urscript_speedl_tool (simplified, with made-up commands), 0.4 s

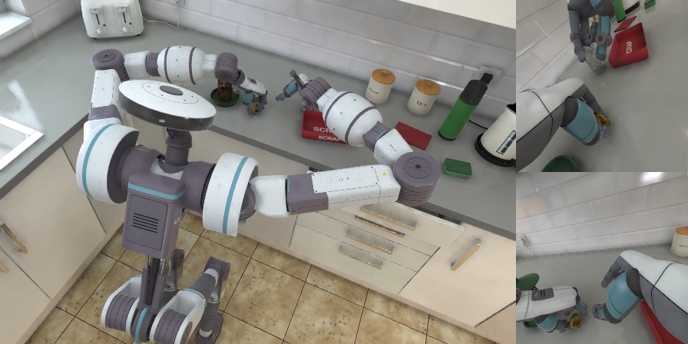R 157 915 1191, -60 73 33, 48 0 87, 26, tips 21 26 153, 22 90 154, 9 54 93. L 46 1027 1213, 1 100 -1, -91 0 -41, 7, tips 21 -40 153, 23 -81 155, 9 -54 82. Camera 1958, 5 76 64, 100 -6 0

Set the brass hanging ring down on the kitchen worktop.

right: speedl(in_tool([0.000, 0.000, 0.000, 0.00, 0.00, 0.00]), a=5)
right: rq_move(199)
right: set_thumb([0.000, 0.000, 0.000])
right: set_index([0.000, 0.000, 0.000])
right: set_middle([0.000, 0.000, 0.000])
left: speedl(in_tool([0.006, 0.000, 0.002, -0.02, 0.16, 0.08]), a=5)
left: rq_move(238)
left: set_thumb([0.000, 0.000, 0.000])
left: set_index([0.000, 0.001, -0.003])
left: set_middle([0.000, 0.000, 0.000])
